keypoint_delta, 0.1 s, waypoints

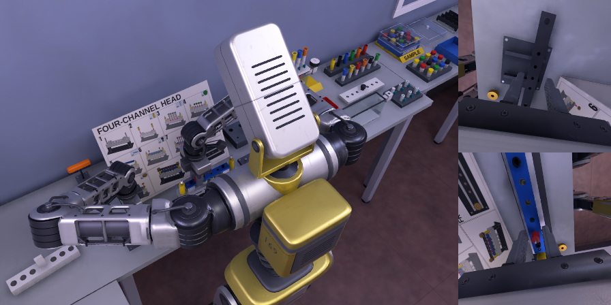R -71 1096 821, 0 100 -1, 56 -1 -83, 27. L -268 1149 716, 0 100 0, -56 0 83, 38. Base. Camera 1216, 2 76 65, 100 -3 0

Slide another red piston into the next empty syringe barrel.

R501500499498500501499501502 L500500500 B500500500
